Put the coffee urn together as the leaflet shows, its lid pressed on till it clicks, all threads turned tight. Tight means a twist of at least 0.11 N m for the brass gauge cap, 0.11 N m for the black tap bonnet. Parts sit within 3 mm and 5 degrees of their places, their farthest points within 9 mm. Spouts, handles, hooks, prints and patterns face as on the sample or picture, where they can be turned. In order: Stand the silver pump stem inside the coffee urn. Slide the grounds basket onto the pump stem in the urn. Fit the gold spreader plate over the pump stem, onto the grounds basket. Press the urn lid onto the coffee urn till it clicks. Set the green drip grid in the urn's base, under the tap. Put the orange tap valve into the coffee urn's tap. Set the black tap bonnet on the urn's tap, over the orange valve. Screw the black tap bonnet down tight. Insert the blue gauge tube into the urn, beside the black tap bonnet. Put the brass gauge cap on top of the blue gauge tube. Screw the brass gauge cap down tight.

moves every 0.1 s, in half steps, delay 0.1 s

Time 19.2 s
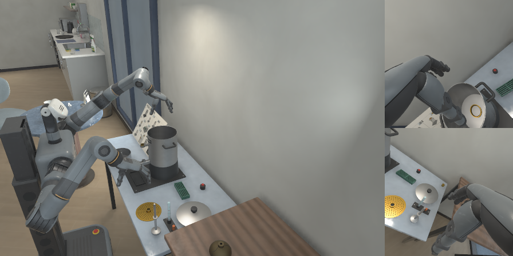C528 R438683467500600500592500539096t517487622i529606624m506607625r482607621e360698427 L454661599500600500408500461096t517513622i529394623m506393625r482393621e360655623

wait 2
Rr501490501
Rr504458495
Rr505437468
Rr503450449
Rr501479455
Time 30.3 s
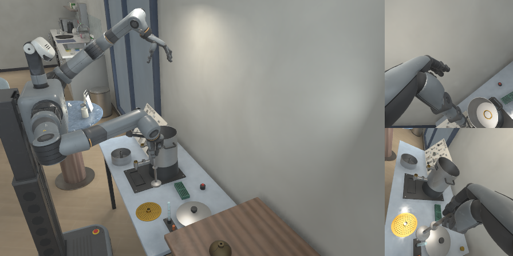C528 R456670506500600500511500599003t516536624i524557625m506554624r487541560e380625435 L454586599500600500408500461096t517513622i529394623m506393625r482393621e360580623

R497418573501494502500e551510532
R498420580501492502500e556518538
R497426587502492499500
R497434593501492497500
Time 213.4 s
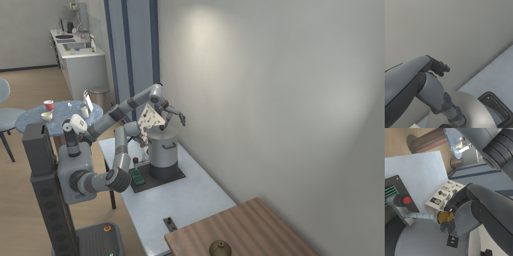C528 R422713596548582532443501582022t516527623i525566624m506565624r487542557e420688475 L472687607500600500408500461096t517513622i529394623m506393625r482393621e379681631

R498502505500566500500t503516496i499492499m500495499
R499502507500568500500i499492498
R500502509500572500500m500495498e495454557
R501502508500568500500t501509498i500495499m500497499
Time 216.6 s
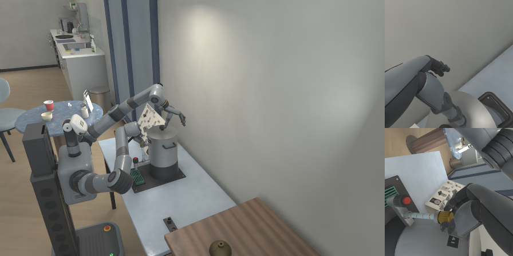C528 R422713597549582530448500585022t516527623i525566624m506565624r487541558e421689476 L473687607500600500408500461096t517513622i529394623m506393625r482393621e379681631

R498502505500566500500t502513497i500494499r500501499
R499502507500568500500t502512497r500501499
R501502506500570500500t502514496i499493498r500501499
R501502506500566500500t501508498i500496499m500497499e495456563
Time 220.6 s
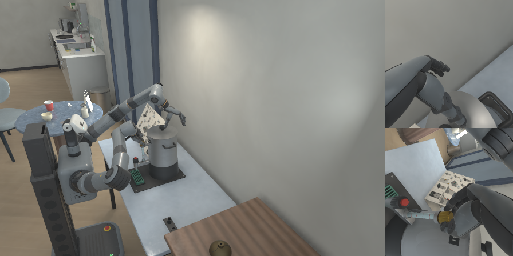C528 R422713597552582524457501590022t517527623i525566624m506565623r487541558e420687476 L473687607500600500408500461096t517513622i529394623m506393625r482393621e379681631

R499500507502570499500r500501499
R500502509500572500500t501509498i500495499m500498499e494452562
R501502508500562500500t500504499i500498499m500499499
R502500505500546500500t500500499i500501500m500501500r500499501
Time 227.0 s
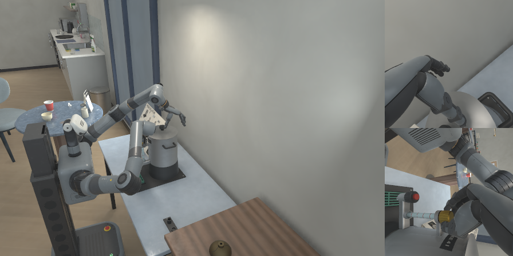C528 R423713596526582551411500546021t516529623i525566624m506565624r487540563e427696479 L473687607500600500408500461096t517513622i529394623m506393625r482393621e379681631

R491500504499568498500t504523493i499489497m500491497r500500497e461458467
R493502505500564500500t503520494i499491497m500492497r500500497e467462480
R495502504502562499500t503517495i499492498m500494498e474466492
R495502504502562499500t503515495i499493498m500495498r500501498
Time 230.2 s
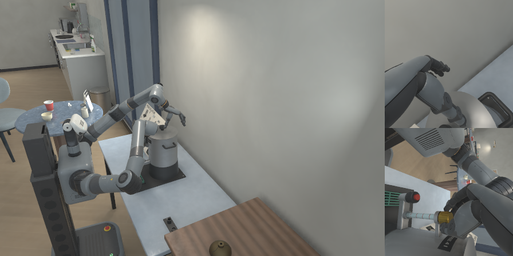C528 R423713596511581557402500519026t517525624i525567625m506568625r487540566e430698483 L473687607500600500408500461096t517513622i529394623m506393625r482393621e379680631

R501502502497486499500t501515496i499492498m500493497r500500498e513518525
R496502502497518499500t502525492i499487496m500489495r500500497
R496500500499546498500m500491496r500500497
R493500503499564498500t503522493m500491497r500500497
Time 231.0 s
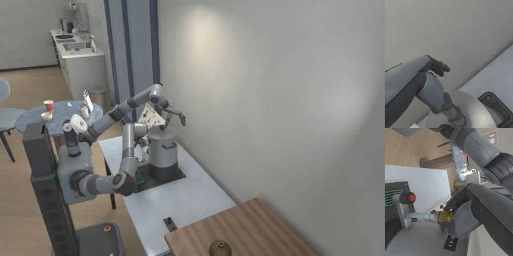C528 R423713596536582544422501563022t516527623i525565625m506565624r487540560e426696478 L473687607500600500408500461096t517513622i529394623m506393625r482393621e379681631

R496500506500560500500t502513497r500501498
R498500505500560500500m500495499r500501498
R499502507500562500500t502512497i499493498m500496499
R500502509500566500500t501511497r500501499
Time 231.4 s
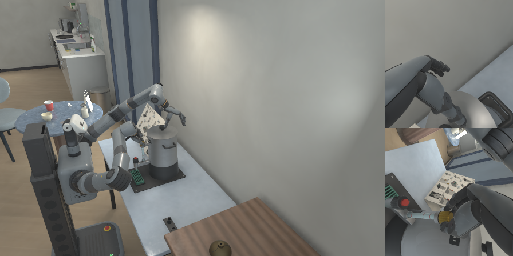C528 R422713597553582521462501593022t517527623i525566625m506565624r487541557e420686477 L472687607500600500408500461096t517513622i529394623m506393625r482393621e379681631

R501502508500570500500t501510498i500494499m500497499
R501502508500572500500t501508498i500495499m500498499r500501499e495454563
R503500507501562497500t500504500i500498500m500499500r500500499
R502500505501546497500t501500500i500500499m500501500r500499500
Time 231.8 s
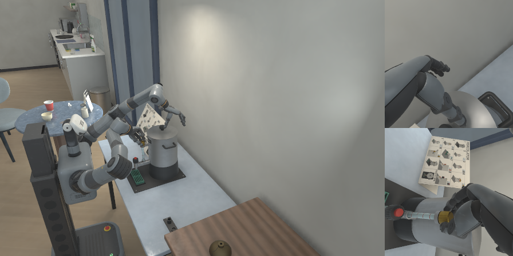C528 R422713597557582496506500600023t517526624i525565625m506565624r487542557e420680486 L472687607500600500408500461096t517513622i529394623m506393625r482393621e379681631

R503502501500514500500t500499500i500501500r500499501
R501502497500480500500i500502500m500502500
R501500493501452502500t500499499i500503500m500503500
R500500491501432502500t500497500i500505500m500505500
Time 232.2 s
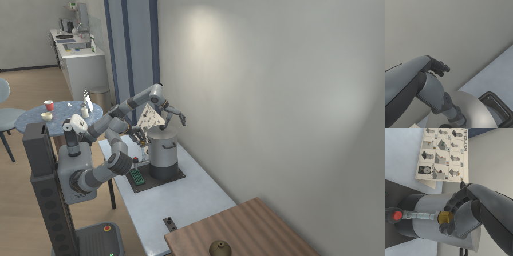C528 R422713597558582495508500600027t517524624i525567625m506566625r487541557e420677490 L473687607500600500408500461096t517513622i529394623m506393625r482393621e379681631

R501500493500426500500t500496500m500505500r500499504e499540433
R501500493500426500500t500498500r500499505
R502498495501430502500r500499506
R502498495503434501500t500501500r500500505
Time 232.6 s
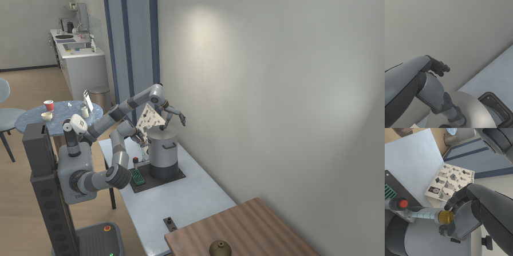C528 R422713597552582525456501590035t517521624i526572625m506572625r487540561e420686477 L473687607500600500408500461096t517513622i529394623m506393625r482393621e379680631

R505500496501436502500r500500504
R505500496500434500500t500502500i500498500m500498500
R505500496500428500500t500505500i500495500m500495500e532534527
R505500498500426500500t500505500i500495500m500495500r500500501
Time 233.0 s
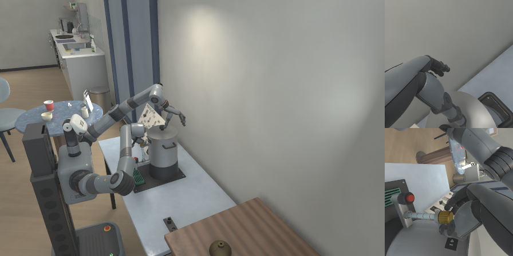C528 R423713596534582546419500559032t517522624i526570625m506571625r487540566e424694476 L473687607500600500408500461096t517513622i529394623m506393625r482393621e379681631

R505500498500436500500t500504500i500495500m500495500
R504500498500450500500i500498500m500499500
R500500500497484499500t501513497i499493498m500495498r500500498
R498500501497518499500t502523493i499488496m500491496r500500497
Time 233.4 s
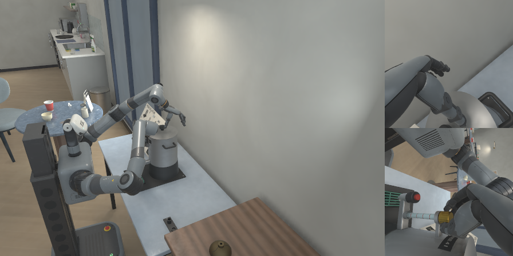C528 R423713596512581557402500521025t517526624i525567625m506566625r487540567e431701484 L473687607500600500408500461096t517513622i529394623m506393625r482393621e379681631

R495500502500548500500m500491496r500500497e471470460
R493500503500568500500i499488497m500491497r500500497
R493500503500574500500t503519494r500500497
R493500505500570500500t503518495i499489497m500492498r500500497
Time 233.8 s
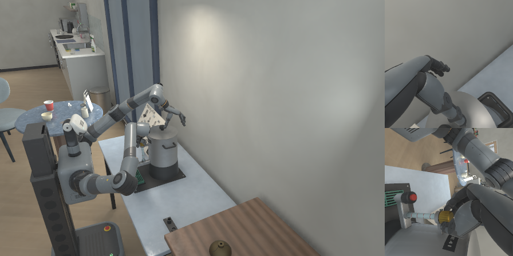C528 R423713596532582547417500556021t516528623i525566625m506565624r487540563e426696478 L472687607500600500408500461096t517513622i529394623m506393625r482393621e379680631

R496500506500566500500t503516496i499490498m500493498r500500497
R496500506499564498500t502515496i499491498m500495498r500500497
R496500506499566498500t502513497i499492498m500496498r500501497
R499502507500570500500t501511497i499493498e490458531
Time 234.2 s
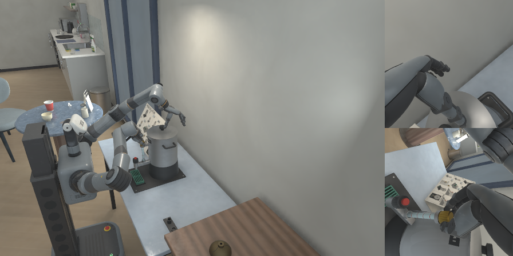C528 R422713597551582526454501589022t517527623i525566625m506564624r487540559e420688476 L472687607500600500408500461096t517513622i529394623m506393625r482393621e379681631

R500502509500574500500t501509498i500494498m500497499r500501499
R500500509500576500500t501508498i500495498m500498499r500501499
R501500508502564499500t500503500i500498500m500499500
R502500505502548499500t500501500i500500501m500501500r500499501
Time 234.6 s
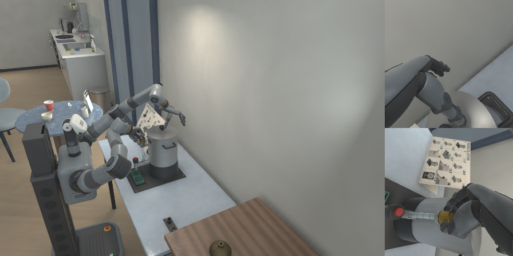C528 R422713597557582497505501600023t516526624i525566624m506565624r487542557e419679486 L472687607500600500408500461096t517513622i529394623m506393625r482393621e379680631

R501500502500528500500t501500500i500502501r500499501
Rt501499500i500502500m500502500
R500500500500502500500t501498500i500503500m500503500
R500500500t500496499i500505499m500505500
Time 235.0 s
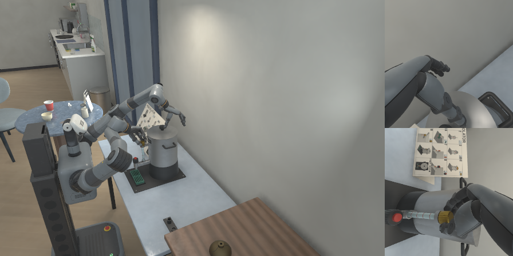C528 R422713597556582487523500597027t517524624i525568625m506566624r487541558e419675493 L473687607500600500408500461096t517513622i529394623m506393625r482393621e379680631

Rr500499504
Rt500499500i500502500r500499506
R500500500500494500500m500502500r500499506
R499500498500480500500r500500505e498508477
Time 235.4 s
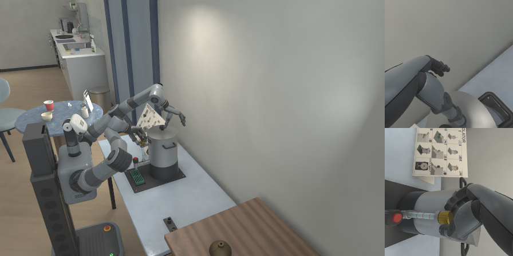C528 R422713597556582487522500597034t517521623i526572625m506571624r487540562e419675493 L473687607500600500408500461096t517513622i529394623m506393625r482393621e379680631

R498500496500464500500
R499500492500444500500r500501502
R500500491500430500500
R502500490503426501500
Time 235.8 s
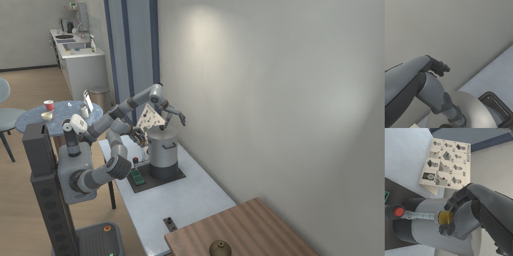C528 R422713597557582505490501600034t517522624i526572625m506572624r487540566e419679485 L472687607500600500408500461096t517513622i529394623m506393625r482393621e379681631

R503500492503428501500e499538454
R502498495500434500500
R503498497500436500500
R503500497500434500500
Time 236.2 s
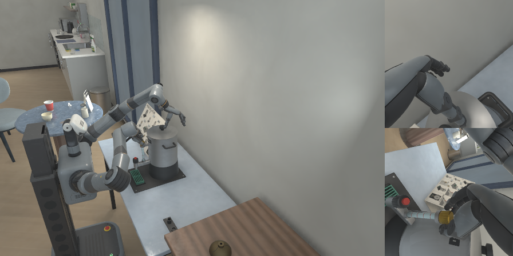C528 R422713596548582533443500582034t517522624i526572625m506572624r487540567e420688475 L473687607500600500408500461096t517513622i529394623m506393625r482393621e379681631

R505502496500432500500t500504500i499495500m500497501
R507500495498428501500t500505500i499493500m500496501e536536532
R507500497498428501500t500505500m500495500e537532545
R504500500500442500500t500501500m500499500e531524545
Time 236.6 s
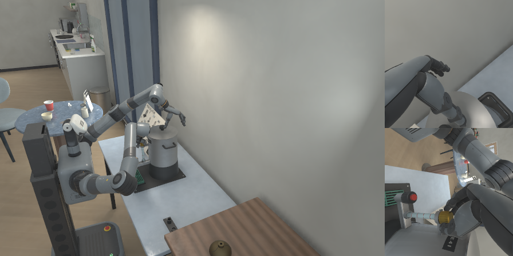C528 R423713596525582552410500544027t517526624i525568625m506569625r487540567e426695478 L473687607500600500408500461096t517513622i529394623m506393625r482393621e379681631

R503502501500464500500t501508498i500495498m500497498r500500499
R500502500498498501500t501517495i499491497m500493497r500500497
R496500502497530499500t501520494i499490497m500492497
R492500501497556499500t501514496i499492498m500496499r500500497
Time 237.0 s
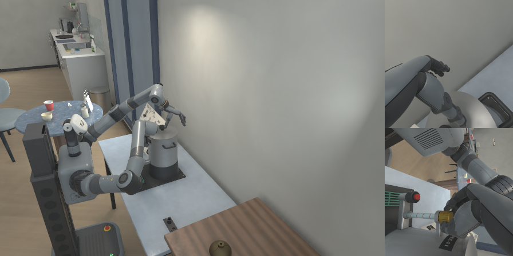C528 R423713596516582555404500529023t517528623i525566625m506566623r487540565e430699483 L473687607500600500408500461096t517513622i529394623m506393625r482393621e379681631

R493500503499570498500r500500497e459460457
R493500505500572500500t502515496i499491498m500495499r500500497e458456464
R493500505500568500500t503516495m500494498r500500497
R496500506500564500500t502512497i499493498m500496499r500500497
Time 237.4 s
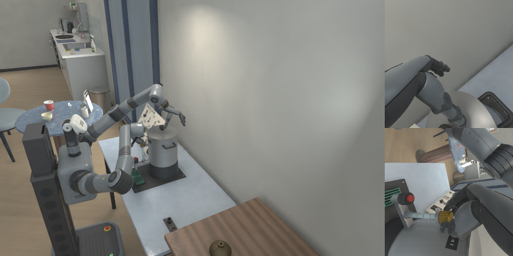C528 R423713596541582540430500571022t516527623i525566625m506566624r487540561e422692476 L472687607500600500408500461096t517513622i529394623m506393625r482393621e379681631

R496500506500564500500t502513497i499492498
R497500508500566500500t501511497i499493498m500498499r500501498
R499502507499570498500m500497499r500501498
R500502509499574498500t502513497e495454557
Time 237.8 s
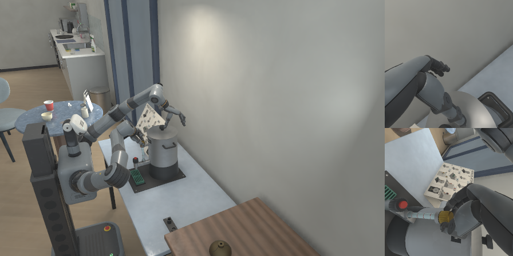C528 R422713597555582517470500596023t516527623i525566625m506566624r487541558e419684477 L472687607500600500408500461096t517513622i529394623m506393625r482393621e379681631

R500500509502572499500t501509498i500495499m500498499e493452564
R501500508502560499500t500502500i500499500m500499500r500500501e494460560
R502500505500538500500t500499500i500501500m500501500
R501500502500504500500t500499500i500502500m500502500
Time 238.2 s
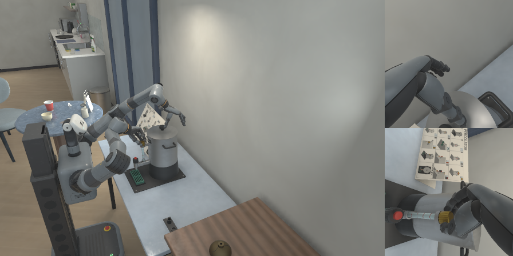C528 R422713597557582491517500599024t516525624i525566625m506566624r487541558e418675489 L472687607500600500408500461096t517513622i529394623m506393625r482393621e379680631

R500502496500472500500t500499500i500503500m500503500
R500500491500446500500t501499499i500503500m500503500
R501500493501432502500t501498499i500503500
R501500493501428502500t500498500i500503500m500502500r500499502e500540441
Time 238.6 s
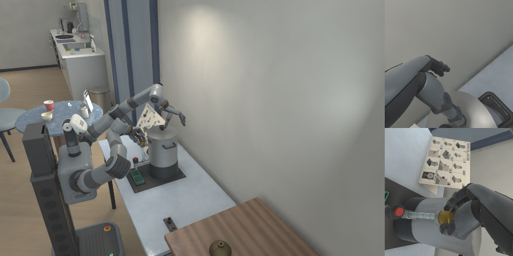C528 R422713597558582504492500600030t516523623i526569625m506569624r487541558e418678485 L473687607500600500408500461096t517513622i529394623m506393625r482393621e379680631

R502500495500432500500r500499505
R502498495502436499500m500502501r500499506
R502500495501438502500r500500505
R505498496501440502500r500500503
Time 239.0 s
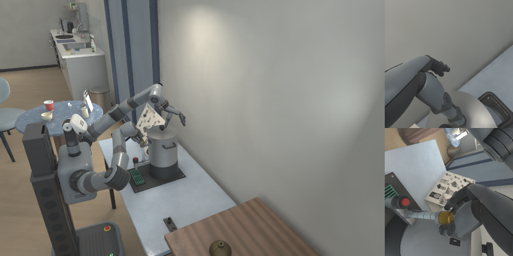C528 R422713597549581531446500584034t516522623i526572625m506571624r487540564e419686475 L472687607500600500408500461096t517513622i529394623m506393625r482393621e379680631

R505500496500438500500t501500500r500500502
R505500496500434500500e529532522
R505500498500430500500t500504500i500496500m500496500r500500501
R505500498500426500500t500505500i500495500m500495500
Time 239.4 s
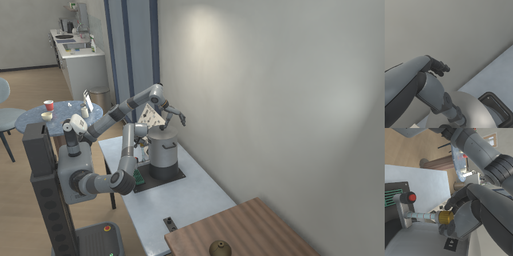C528 R423713596529582550414500551034t517522623i526572625m506571625r487540566e424693477 L473687607500600500408500461096t517513622i529394623m506393625r482393621e379681631

R505500498500430500500i500495500m500495500e537528560
R506500499500444500500t500504500i500496500m500496500
R503500501497466499500t500507498i500497499m500497498e522524540
R498502501497496499500t501517495i499492497m500492496r500500497
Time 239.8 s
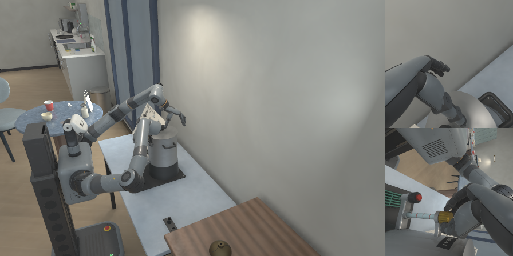C528 R423713596504581558400500508025t517526624i525567625m506566625r487540566e431700487 L473687607500600500408500461096t517513622i529394623m506393625r482393621e379681631

R496502502499524498500t502525491i499488496m500489495
R494500501499548498500t502523493i499489497m500491497r500500497
R492500501500560500500t504529489i499485496m500487495r500500497
R493500503500564500500t505534485i499482494m500484493r500500497
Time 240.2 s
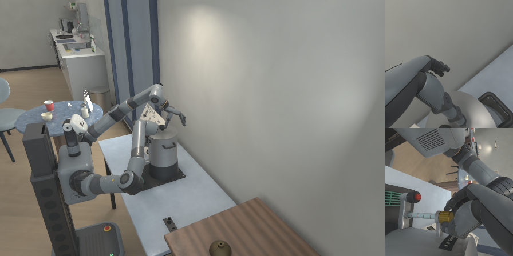C528 R423713596517582555404501529021t516528623i525566624m506565624r487540563e431700485 L473687607500600500408500461096t517513622i529394623m506393625r482393621e379681631

R493500503500564500500t505535485r500500497
R495500504500562500500t505536485i498481494m500483493r500500497
R495500504500558500500
R496500506500554500500t506534485i499482494m500484493r500501498
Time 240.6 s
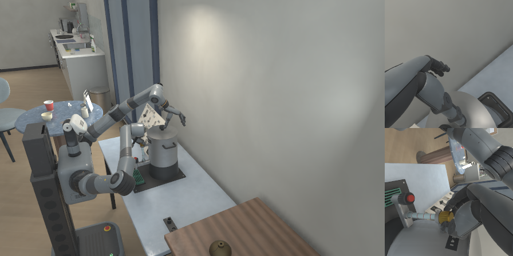C528 R423713596540582541427500569020t516528623i525565624m506564624r487540559e424694476 L472687607500600500408500461096t517513622i529394623m506393625r482393621e379681631

R498500505500554500500t505533486i499483494m500485493e480466500
R498502505500554500500t505531488i499485495m500487494r500501499
R499502507499556498500t505529489m500487495r500501499
R499502507500560500500t505528490i499486496m500488495r500501499
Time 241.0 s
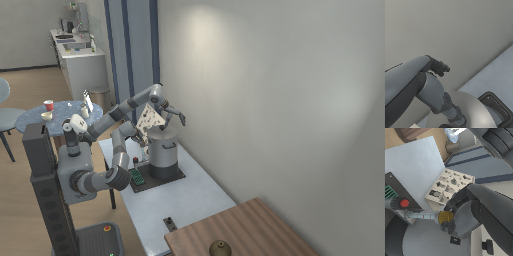C528 R422713597553582523460500592020t516528623i525565624m506564624r487541558e420687476 L472687607500600500408500461096t517513622i529394623m506393625r482393621e379681631

R501500506500560500500t505527490r500501499
R502500505500548500500i499487496m500489495
R502500505501534497500t505526491m500489496e496476530
R503500501501518497500i499488496
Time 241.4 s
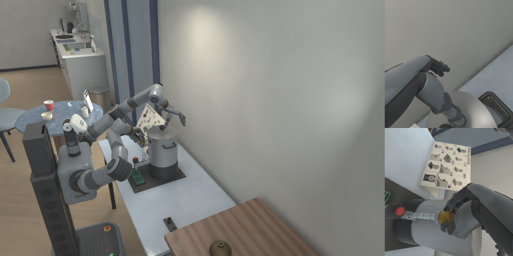C528 R422713597557582502496500600021t515527623i525565624m506564624r486543557e420681484 L472687607500600500408500461096t517513622i529394623m506393625r482393621e379681631

R503500501500508500500m500490496
hold
hold
Rt504518495i499493498m500493498
Rt501504499i500498499m500498499
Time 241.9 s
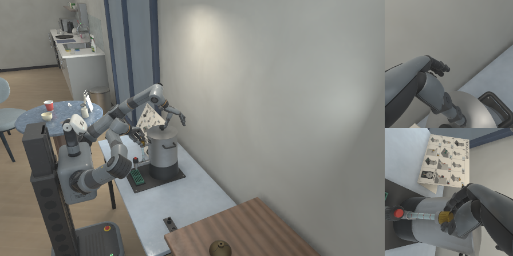C528 R422713597558582499502500600022t515527623i525565624m506564624r486543556e419679486 L472687607500600500408500461096t517513622i529394623m506393625r482393621e379681631

Rt500499500i500501500m500501500
Rt500499500i500501500m500501500
Rt500499500i500502500m500502500
Rt500498500i500502500m500503500
Rt501495499i501506500m500505500r500499502
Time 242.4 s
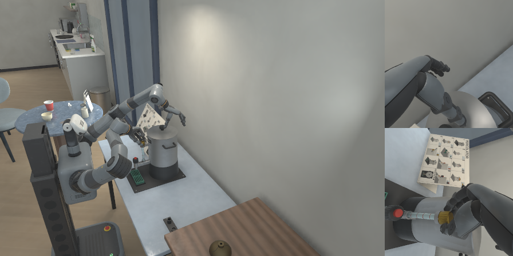C528 R422713597558582499502500600026t515524624i525567624m506565624r486543556e419679486 L473687607500600500408500461096t517513622i529394623m506393625r482393621e379681631

Rt501496500i501507501m500505501r500499505
Rt501499500i500504500r500499505
Rt501501500i500499500m500502500r500499506
Rt501501500i500498500r500499505
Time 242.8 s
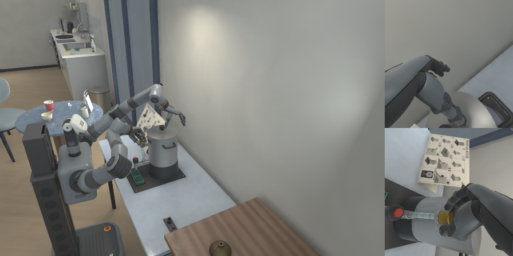C528 R422713597558582499502500600036t516520623i526573625m506571625r487541561e419679486 L473687607500600500408500461096t517513622i529394623m506393625r482393621e379681631

Rr500499504
R500500500500494500500
R499500498500480500500r500500501
R500500496500464500500
